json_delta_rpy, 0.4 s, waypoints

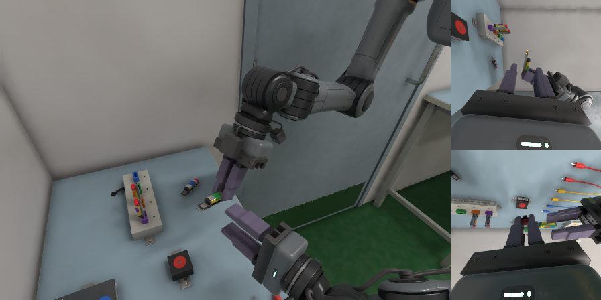R 609 -80 177, 46 16 -87, -32 95 0, 13. L 624 -10 172, 32 -95 0, -17 -5 98, 36. Base. Camera 767 232 547, -36 -71 -61, -90 44 2

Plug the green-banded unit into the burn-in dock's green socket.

{"right": {"position": {"x": 0.2, "y": -0.1, "z": 0.0}, "grip": 0.09}, "left": {"position": {"x": 21.0, "y": -57.5, "z": 2.5}, "rotation": {"roll": 0.1, "pitch": 0.5, "yaw": 0.0}}, "base": {"forward": 0.0, "left": -0.2, "turn_left": 0.0}}
